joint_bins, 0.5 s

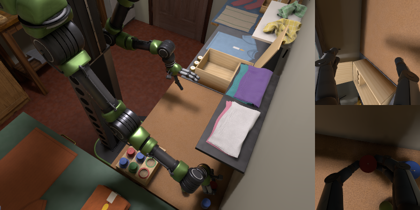R joints 5 30 47 49 -73 45, 714 -188 861, 48 13 -87, 26 -97 0, 31, tips 0 -24 145, 12 24 147, -12 24 147. L joints 4 -37 137 2 -82 -4, 376 213 1001, 84 0 -54, -54 0 -84, 126, tips 0 75 145, 12 -75 147, -12 -74 147. Torso joints 737. Base. Camera 647 -572 1909, -31 50 -81, 86 51 -1

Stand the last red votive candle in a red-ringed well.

130 110 176 122 107 151 32 128 128 128 128 128 128 128 128 128 128 128 128 128 128 128 255 128 128 128 128 128 128 128 128 128 128 128 128 128
